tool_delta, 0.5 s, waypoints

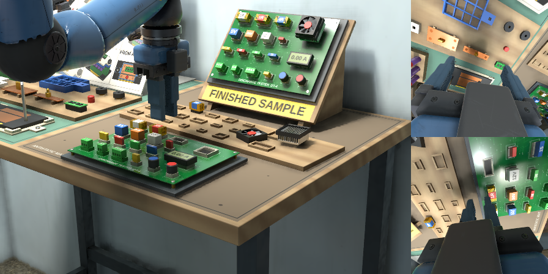R -80 339 1118, 0 100 0, -64 0 -77, 21. L -337 260 1370, 5 100 7, 90 -2 -44, 94. Base. Camera 1217, -1 33 94, 100 2 0

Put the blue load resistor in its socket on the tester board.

R450353503501500508500 L501500500 B500500500
